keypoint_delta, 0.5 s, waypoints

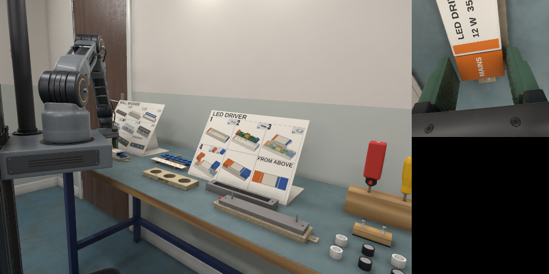R -478 312 1226, 15 98 -13, -62 0 -79, 54. Base. Camera 351, 1 19 98, 100 -5 0

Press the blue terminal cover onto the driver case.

R500476499508500511491501490 B500500500
